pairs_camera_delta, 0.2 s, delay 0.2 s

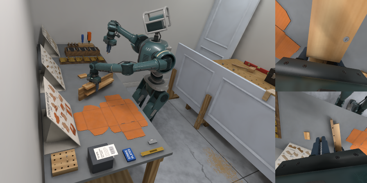R -257 -357 1635, -24 77 60, 80 50 -32, 6. L -365 -24 1549, -14 84 52, -85 -37 37, 58. Base. Camera 889, 14 -85 -52

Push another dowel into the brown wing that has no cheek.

R: position x=+7 y=+98 z=+18 rotation rx=+10.1 ry=-28.9 rz=-23.7 grip=-6 | L: position x=+0 y=+0 z=+0 rotation rx=-0.1 ry=+0.0 rz=+0.0 grip=-40 | base forward=+0 left=+0 turn_left=+0.0
